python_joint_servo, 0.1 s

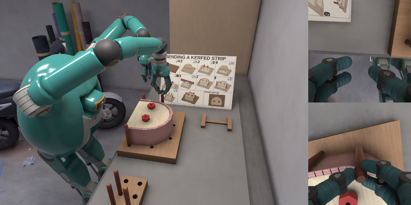R joints 141 13 -104 66 131 -75 80, 440 159 196, 2 -1 -100, 99 -16 2, 5, tips 0 -13 145, 12 10 146, -12 8 146. L joints 140 103 -109 136 111 -84 147, 322 294 200, 0 0 -100, 1 -100 0, 21, tips 0 20 146, 12 -18 147, -12 -18 147. Torso joints 443. Base. Camera 675 -774 739, -24 81 -53, 97 25 -6
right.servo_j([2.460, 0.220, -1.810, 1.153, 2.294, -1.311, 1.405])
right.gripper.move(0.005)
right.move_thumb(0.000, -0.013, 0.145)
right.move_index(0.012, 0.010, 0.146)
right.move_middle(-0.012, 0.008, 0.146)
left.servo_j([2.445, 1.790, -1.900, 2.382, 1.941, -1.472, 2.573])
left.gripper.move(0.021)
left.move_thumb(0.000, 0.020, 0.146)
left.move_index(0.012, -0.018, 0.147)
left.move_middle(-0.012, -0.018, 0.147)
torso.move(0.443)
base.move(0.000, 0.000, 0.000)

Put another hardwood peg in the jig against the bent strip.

right.servo_j([2.460, 0.225, -1.816, 1.171, 2.283, -1.299, 1.415])
right.gripper.move(0.000)
right.move_thumb(0.000, -0.005, 0.141)
right.move_index(0.012, 0.004, 0.143)
right.move_middle(-0.012, 0.002, 0.143)
